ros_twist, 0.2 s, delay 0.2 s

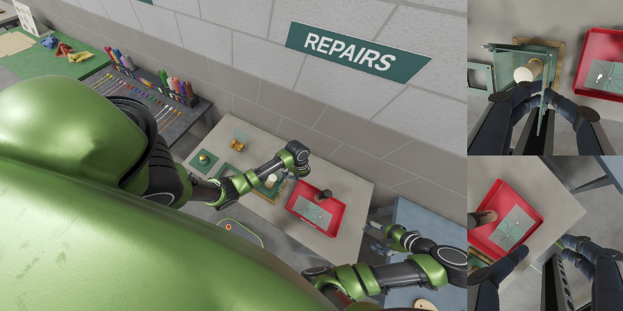R 407 -442 284, 0 0 -100, -67 -75 0, 46, tips 0 -32 146, 12 31 146, -12 31 147. L 499 -47 237, 0 14 -99, 1 -99 -14, 0, tips 0 4 145, 12 -9 146, -12 -9 146. Base. Camera 88 33 1018, 40 26 -88, 54 -84 0

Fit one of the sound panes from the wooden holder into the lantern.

right_twist: {linear: {x: 0.000, y: 0.000, z: 0.000}, angular: {x: 0.00, y: 0.00, z: 0.00}}
right_gripper: {position: 0.047}
right_thumb: {thumb_x: 0.000, thumb_y: 0.000, thumb_z: 0.000}
right_index: {index_x: 0.000, index_y: 0.000, index_z: 0.000}
right_middle: {middle_x: 0.000, middle_y: 0.000, middle_z: 0.000}
left_twist: {linear: {x: -0.002, y: 0.000, z: -0.080}, angular: {x: 0.00, y: 0.00, z: 0.00}}
left_gripper: {position: 0.000}
left_thumb: {thumb_x: 0.000, thumb_y: 0.000, thumb_z: 0.000}
left_index: {index_x: 0.000, index_y: 0.000, index_z: 0.000}
left_middle: {middle_x: 0.000, middle_y: 0.000, middle_z: 0.000}
cmd_vel: {linear: {x: 0.000, y: 0.000}, angular: {z: 0.00}}
